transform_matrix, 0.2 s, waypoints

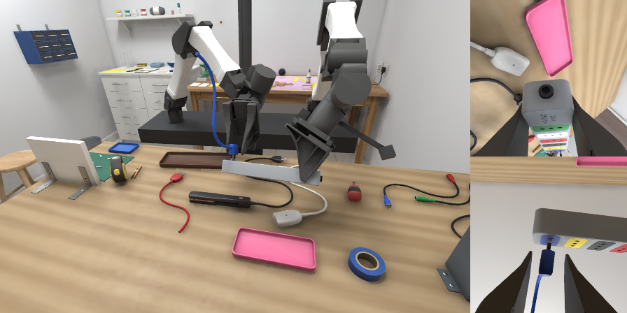R 487 47 959, 96 -19 -20, 20 98 5, 36. L 555 211 941, 33 -55 -77, 83 -21 51, 45. Camera 978 141 1227, -85 -17 -50, -17 98 -4
right matrix: -0.185 0.203 0.962 0.487 0.088 0.978 -0.189 0.047 -0.979 0.049 -0.199 0.959; gripper: 0.036
left matrix: 0.444 0.832 0.333 0.555 0.810 -0.214 -0.546 0.211 -0.383 0.512 -0.769 0.941; gripper: 0.045

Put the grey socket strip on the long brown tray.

right matrix: -0.201 0.186 0.962 0.474 0.086 0.981 -0.172 0.053 -0.976 0.048 -0.213 0.958; gripper: 0.043
left gripper: 0.034
